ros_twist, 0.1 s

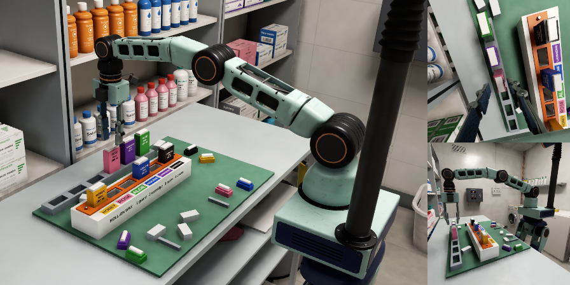R 727 0 153, 0 0 -100, -100 0 0, 43. Base. Camera -253 1073 847, 45 -78 -44, -85 -52 6

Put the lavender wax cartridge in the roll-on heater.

twist: {linear: {x: 0.000, y: 0.000, z: 0.000}, angular: {x: 0.00, y: 0.00, z: 0.00}}
gripper: {position: 0.043}
cmd_vel: {linear: {x: 0.001, y: -0.128}, angular: {z: 0.02}}
